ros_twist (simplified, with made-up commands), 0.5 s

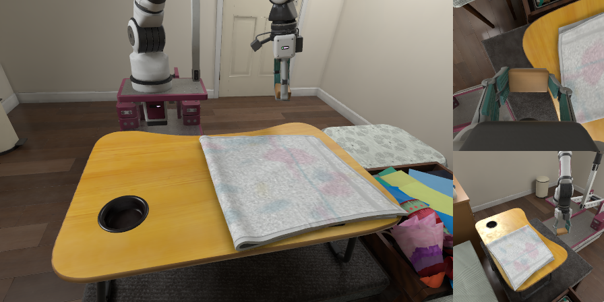R 766 387 360, 5 17 -98, 95 -31 0, 69. Camera 1389 65 600, -79 21 -57, 22 97 6

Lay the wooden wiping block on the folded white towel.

twist: {linear: {x: 0.228, y: -0.067, z: -0.017}, angular: {x: 0.00, y: 0.00, z: 0.00}}
gripper: {position: 0.060}
